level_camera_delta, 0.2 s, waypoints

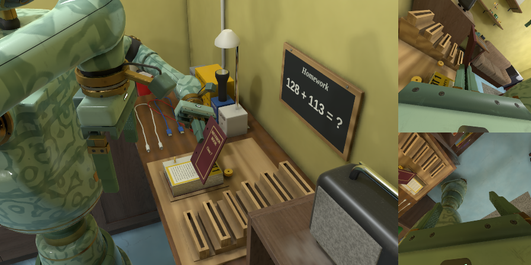R -136 341 440, 0 100 0, -9 0 -100, 110. L -21 582 822, 20 23 -95, -85 -45 -29, 3. Base. Camera 738, -3 56 83, 100 5 0

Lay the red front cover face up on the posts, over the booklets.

R500500500500500500500 L480515520483500549497 B500500500
